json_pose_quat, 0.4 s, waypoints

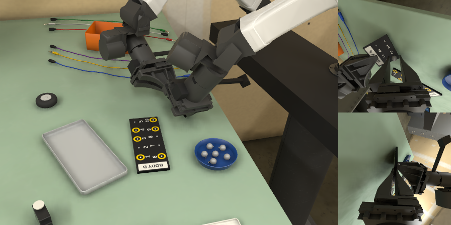R 448 -67 34, -16 85 -50, -25 45 86, 5. L 442 -9 23, 26 -45 -86, -7 88 -48, 26. Camera 776 644 563, -32 -73 -60, -93 38 3
{"right": {"position": [0.448, -0.067, 0.034], "rotation": [0.004, 0.150, -0.852, -0.502], "gripper": 0.005}, "left": {"position": [0.442, -0.009, 0.023], "rotation": [0.118, -0.064, 0.961, -0.240], "gripper": 0.026}}

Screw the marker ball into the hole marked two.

{"right": {"gripper": 0.000}, "left": {"position": [0.441, -0.009, 0.027], "rotation": [0.037, -0.368, 0.891, -0.263], "gripper": 0.020}}
